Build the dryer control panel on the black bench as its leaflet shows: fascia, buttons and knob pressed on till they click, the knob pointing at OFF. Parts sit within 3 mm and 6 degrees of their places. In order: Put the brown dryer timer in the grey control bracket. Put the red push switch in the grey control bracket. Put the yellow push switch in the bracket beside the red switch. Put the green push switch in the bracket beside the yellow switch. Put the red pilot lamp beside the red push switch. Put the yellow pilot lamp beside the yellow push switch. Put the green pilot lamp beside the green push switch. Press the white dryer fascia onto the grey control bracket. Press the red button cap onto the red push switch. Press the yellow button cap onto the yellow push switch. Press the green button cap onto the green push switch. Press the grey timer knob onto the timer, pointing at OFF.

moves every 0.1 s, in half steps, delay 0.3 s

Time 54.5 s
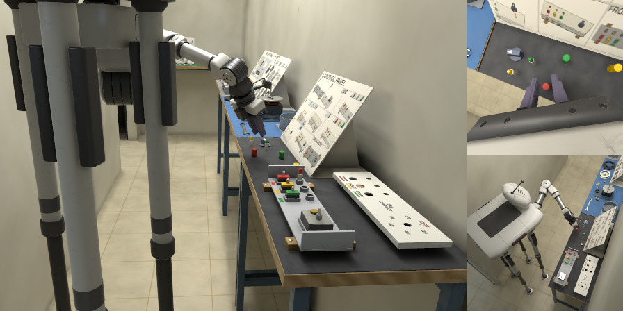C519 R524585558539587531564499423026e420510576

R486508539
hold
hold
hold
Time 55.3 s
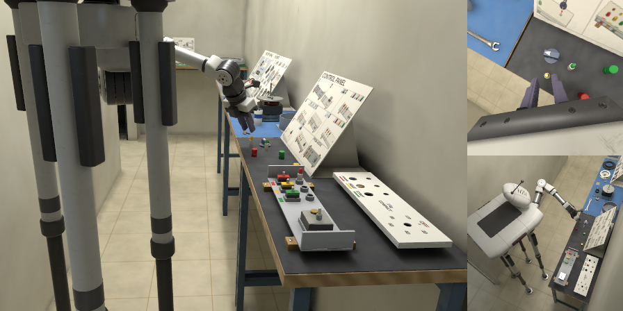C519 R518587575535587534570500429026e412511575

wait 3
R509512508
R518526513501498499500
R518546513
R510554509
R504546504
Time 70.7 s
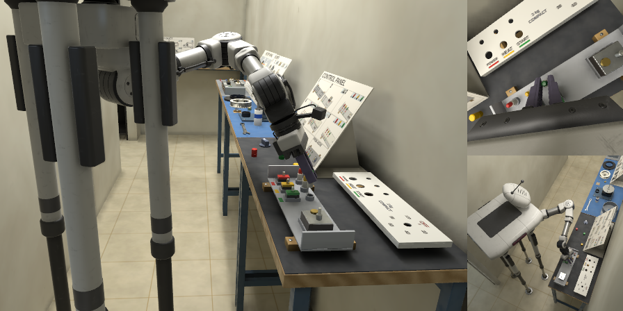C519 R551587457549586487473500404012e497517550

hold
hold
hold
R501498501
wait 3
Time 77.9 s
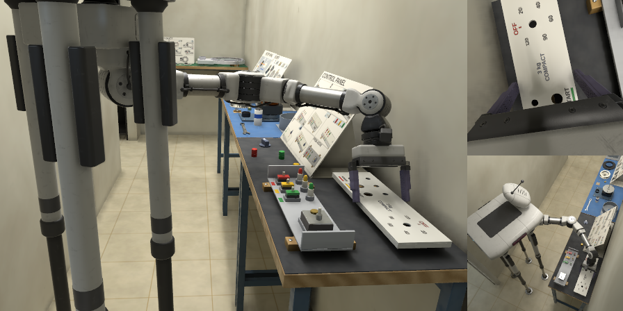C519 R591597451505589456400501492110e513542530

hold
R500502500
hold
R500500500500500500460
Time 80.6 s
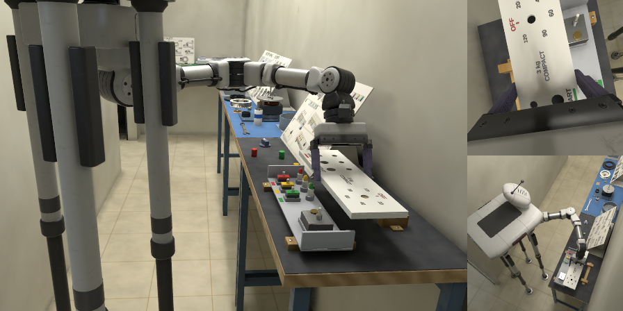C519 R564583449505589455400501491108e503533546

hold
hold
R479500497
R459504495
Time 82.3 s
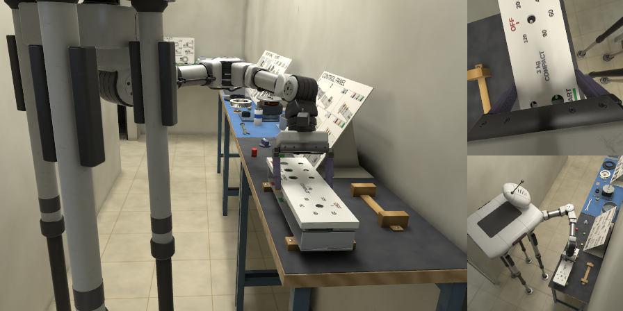C519 R544588447504589454400500492108e497534553

R500512500
R500512500
R500512500
hold
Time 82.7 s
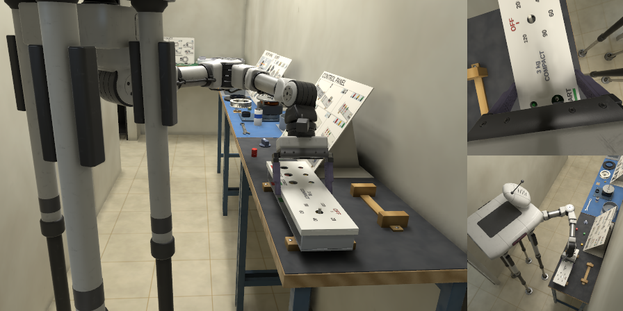C519 R544592447504589455400501492108e497536553

hold
R500516500
R500522500
R500526500
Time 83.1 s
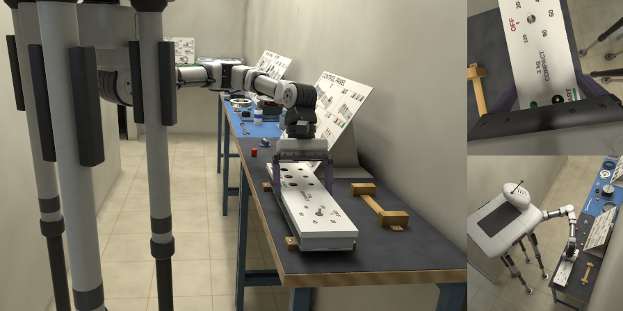C519 R544592447504589454400501492108e497536553

R500530500501500501500
hold
hold
R500522500
R500514500
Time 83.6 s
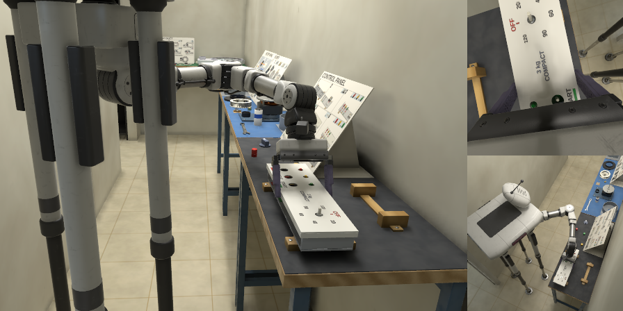C519 R544593447504589454400501492108e497536553

R500504500
R499494499
R499492499
hold
hold
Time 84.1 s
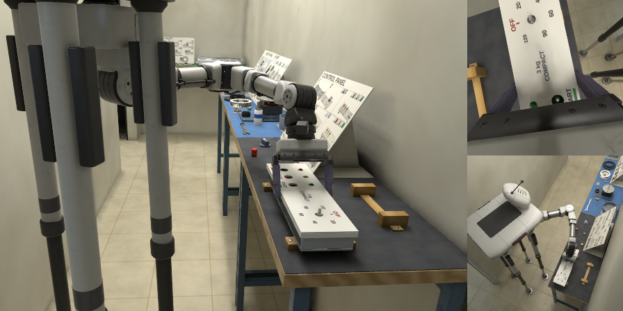C519 R544593447504589454400501492108e497536553

R500496500
R501498499501500501510
R501500499
hold
hold
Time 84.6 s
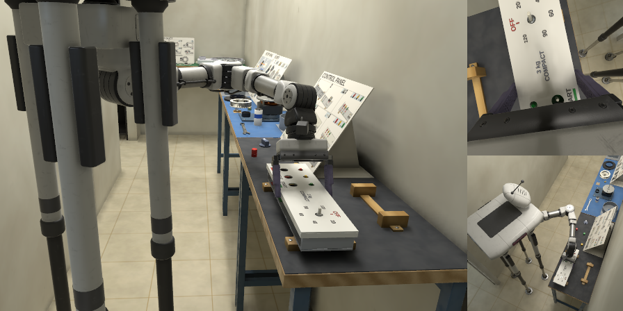C519 R544593447504589454400501492108e497536553

hold
R499500501
hold
hold
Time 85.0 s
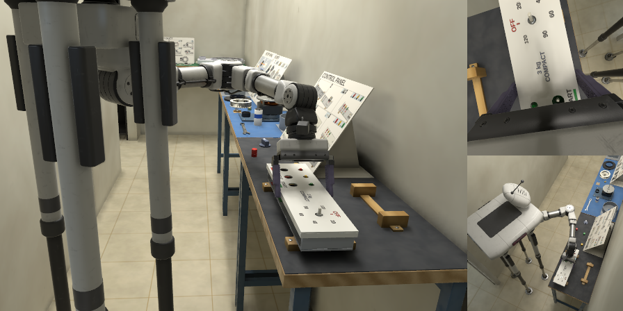C519 R544593446504589455400500492110e498536553

hold
R499476501
R498454509500496500460
R492446533500486500460
R483456560500474500460
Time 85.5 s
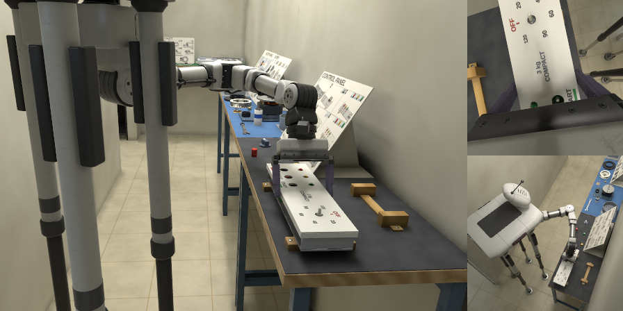C519 R544592447504589455400500492110e498536553

R477476582500466500460
R476494589500462500460
R477502592500460500460
R476504592500460500461
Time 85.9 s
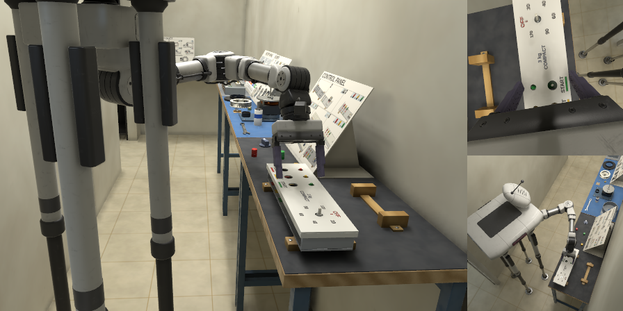C519 R542582455510589456402500479083e492530558

R475504593500460500500
R475504593500460500500
R475504593500460500500
R475504593500460500500
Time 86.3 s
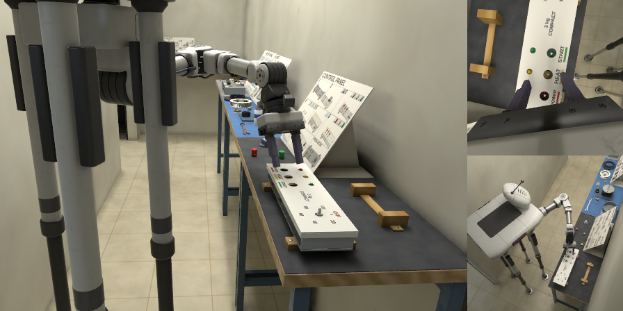C519 R538582474522589460412501453051e474527570

R475504593499460501500
R475504593500460500500
R474504595500460500500
R474502595500460500500
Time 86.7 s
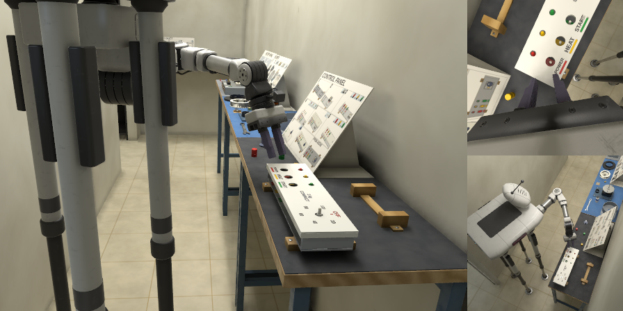C519 R533583494533589467429500430031e453525578

R474502595500460500500
R474504595501462501500
R474504595501462501500
R472504596500460500500
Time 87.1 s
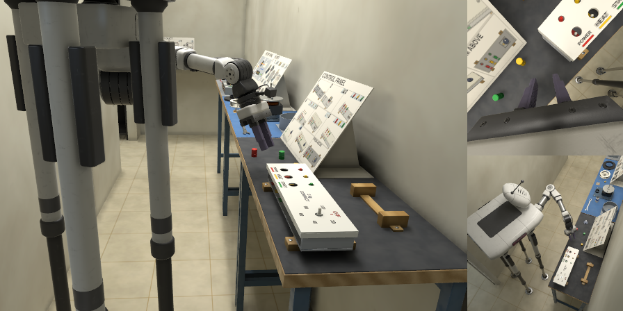C519 R529583513541588477452500413031e433524580

R471506601500462500500
R470508605500468500500
R475512593500480500500
R480512570500490500500
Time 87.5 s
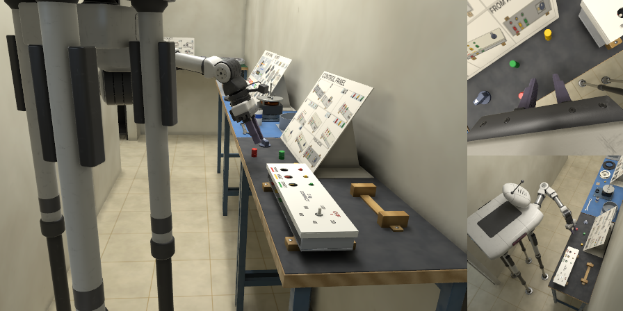C519 R524584533545588489477499403031e417524578

R489508539
R497504516
hold
hold
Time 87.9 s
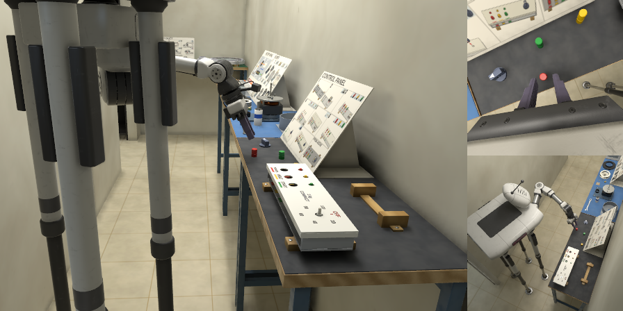C519 R519587551547588495490499400031e405526576

hold
hold
R513510498
R522524496
R524542497
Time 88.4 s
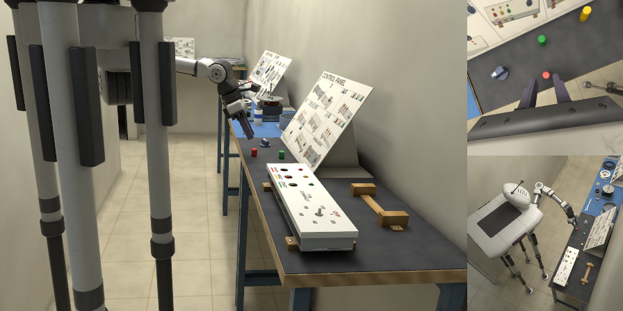C519 R519587552546588495490500400031e404526575

R514550499
R506542500
R501528499
R500514500
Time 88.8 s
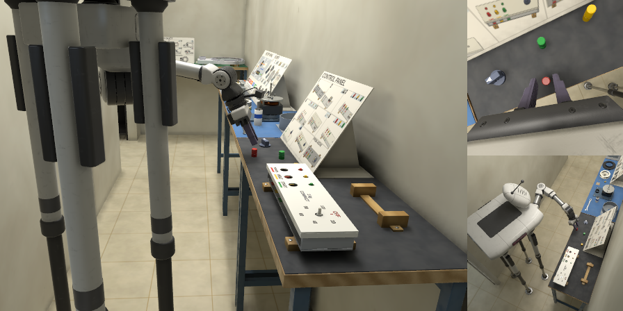C519 R523594551546589495490499401031e409530577

hold
hold
R499500501500500500469
hold
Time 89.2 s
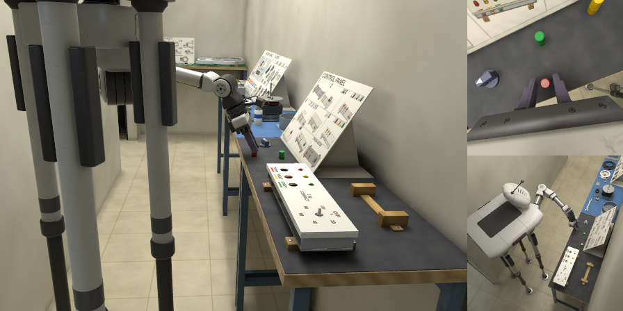C519 R523598551546588495490500401031e409532578

hold
hold
hold
hold
hold
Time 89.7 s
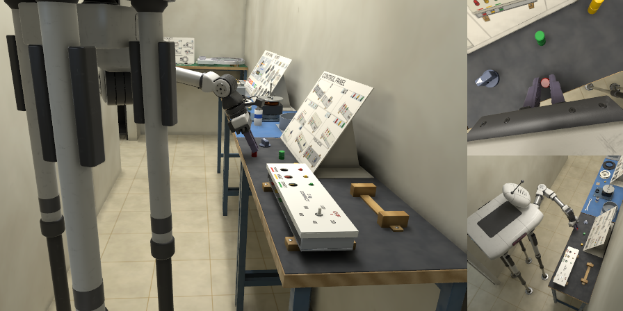C519 R523598551546588495490500401018e409532578

hold
R500478500
R501454499
R500430494
R502422486
R509434460
R519458428
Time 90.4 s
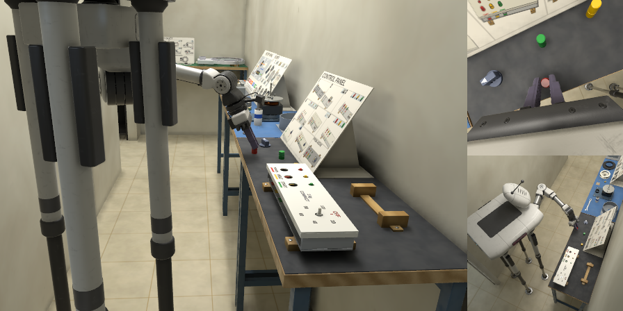C519 R523594551546588495490500400017e409529577

R525480407
R526494400501500499500
R524498398
R526500397500498500500
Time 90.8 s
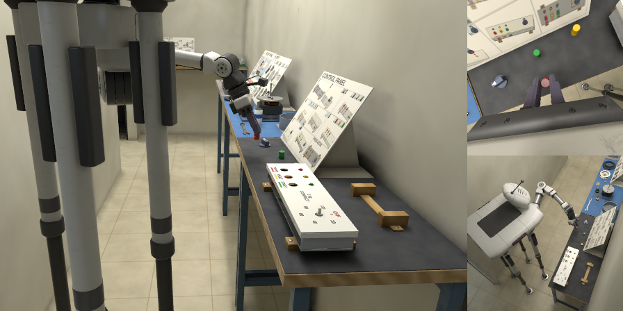C519 R525581543546588495490500400017e412521577

R527500398
R527500398
R526498397
R526498397
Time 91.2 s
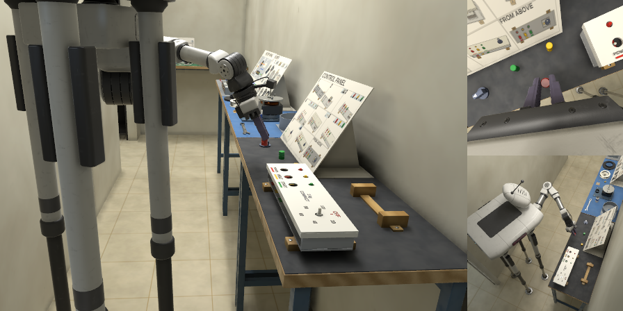C519 R529580522547588496491500400017e430517579

R526502400
R526506402
R522510415
R518510433
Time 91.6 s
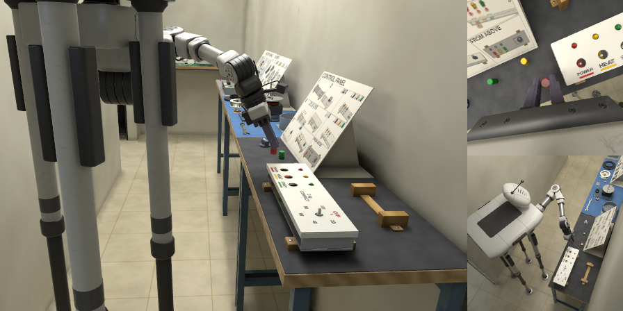C519 R534579500546588496491500400017e453513575

R509508463
R504502487
hold
hold
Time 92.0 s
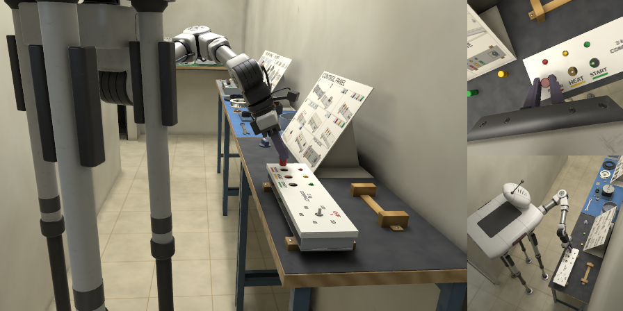C519 R538581481546589496491500400017e476513566

R499506499
R497512500500498497500
R497514500
R500512500
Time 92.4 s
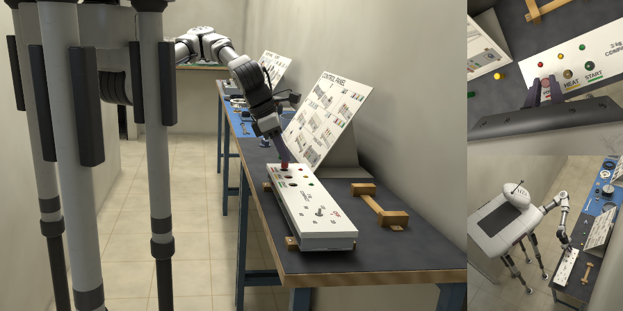C519 R538582481546588495491500400017e476513566

R501512499
R500514500
R500514500
R500512500
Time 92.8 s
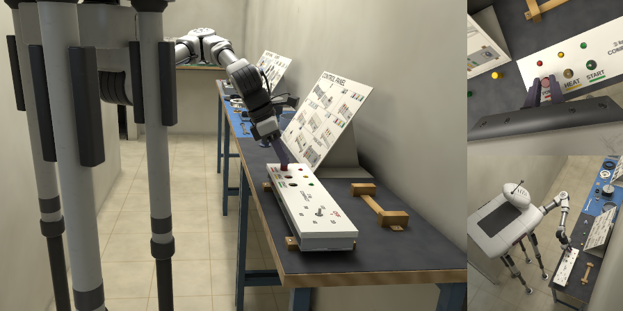C519 R538584481547588496492500400017e476514566

hold
R499504501
hold
hold
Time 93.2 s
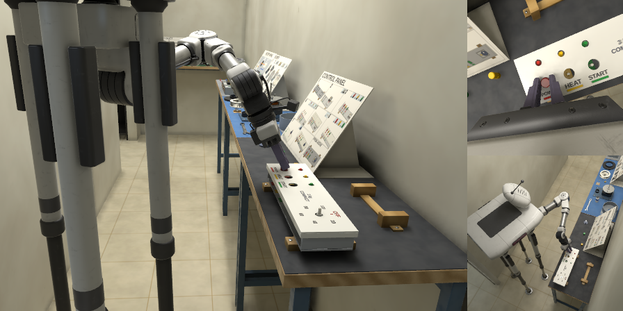C519 R538587481548588496492500400017e477516566

R500508500
R500512500
R500516500
R501516501
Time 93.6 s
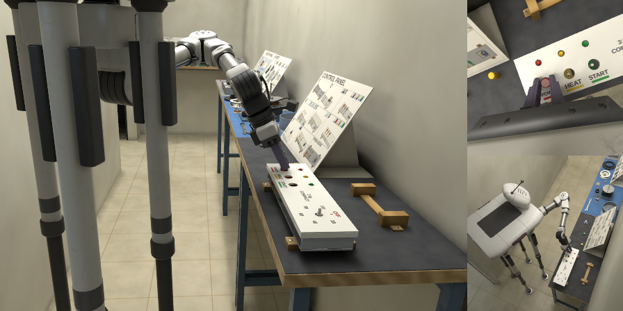C519 R538587481548588496492500400017e477516566

R501518501
R500516503
R499510501
R499504501
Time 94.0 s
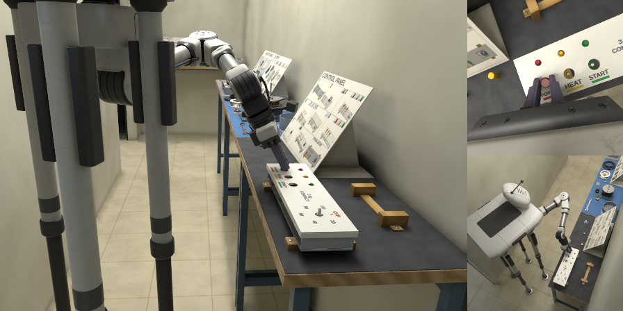C519 R538587481548587496492500400017e477516566

hold
hold
R500502500
R499500499500500503510
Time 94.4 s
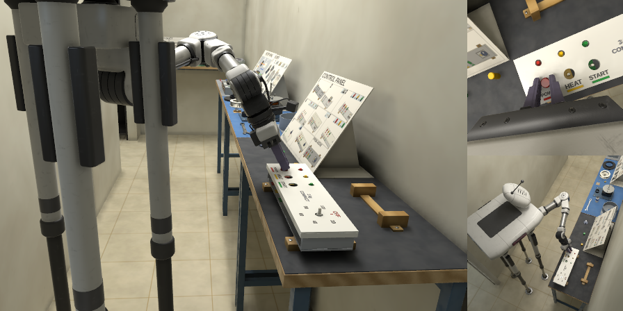C519 R538587481548587496492500400017e477516566

hold
hold
hold
hold
hold
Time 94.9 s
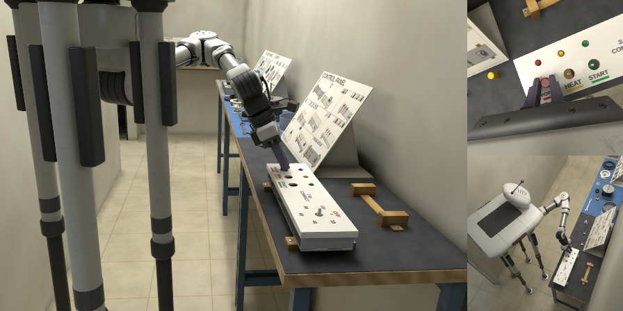C519 R538587481547588496492500400017e477516566

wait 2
R503480508500498500504
R505460521500496500500
R514462553500488500500
R523480582500480500500
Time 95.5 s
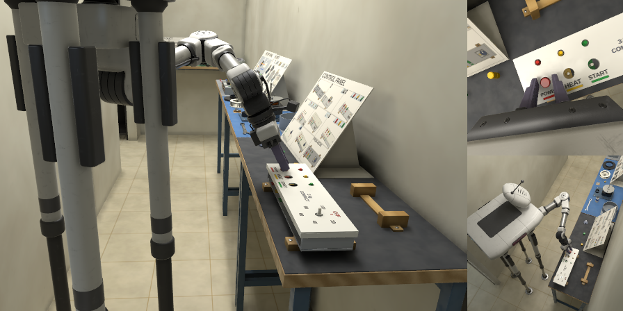C519 R538587481547588496492500400027e477516566

R528496603500474500500
R528504606500474497500e444498520
R527512602500474497500e453502517
R525518592501476499500e467510513
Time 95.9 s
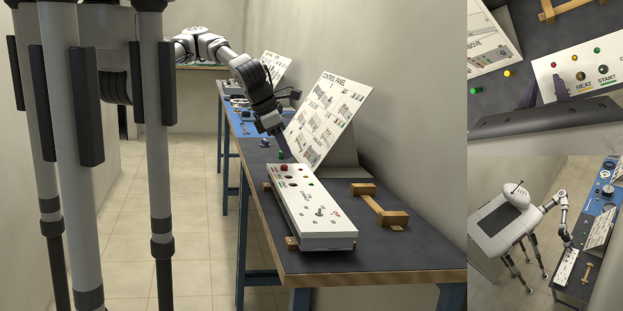C519 R541581490547588499500500400031e470513569

R519524563500484500500
R510528531500492500500
R502520510
hold
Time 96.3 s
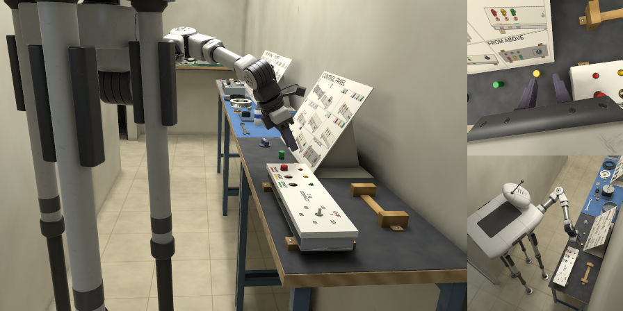C519 R547583511548588508518499402031e460514573

hold
hold
hold
R513510504
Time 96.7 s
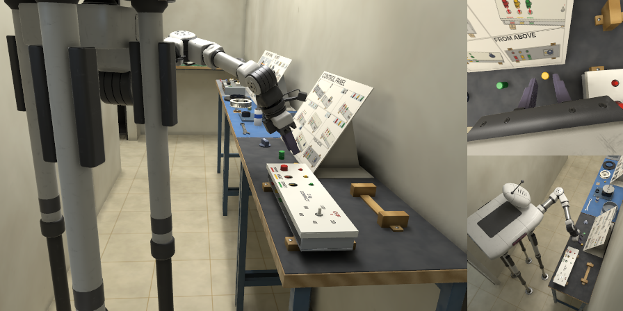C519 R549587515547588510521499402031e459517574

R523524507
R522542509
R513550506
R506542503
R503528500
